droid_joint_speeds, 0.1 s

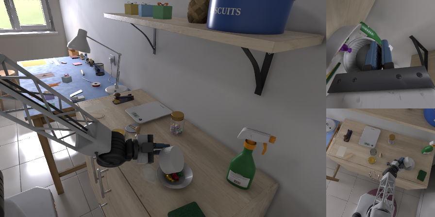R joints -2 -56 88 110 33 -48 22, 554 -60 84, 91 -38 -14, 38 66 66, 8. Camera 227 -482 544, 52 71 -48, 82 -57 4

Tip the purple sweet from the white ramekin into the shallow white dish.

[0.07, 0.16, -0.17, 0.03, -0.10, 0.01, 0.06, 1.00]
